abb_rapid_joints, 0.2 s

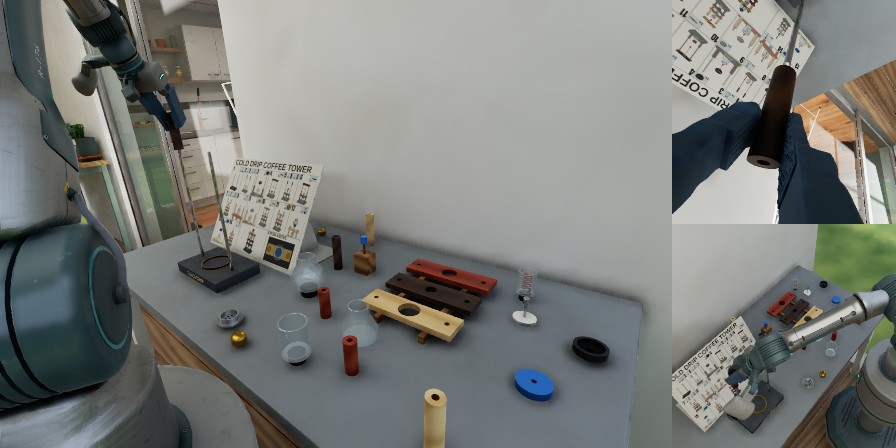R joints -52 25 77 -23 50 42, 525 509 399, 54 19 -82, -34 94 0, 21. Torso joints 84. Base. Camera -23 -320 423, 79 51 -34, 52 -85 -7
MoveAbsJ [-52.0,24.9,76.5,-23.3,50.3,42.2], vmax, fine, tool0;
g_MoveTo 21.2;
Set_torso [83.5];
Set_base [0.0,0.0,0.0];

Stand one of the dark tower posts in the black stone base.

MoveAbsJ [-51.9,25.0,77.4,-23.6,49.4,42.7], vmax, fine, tool0;
g_MoveTo 14.4;
Set_base [0.1,0.2,0.0];
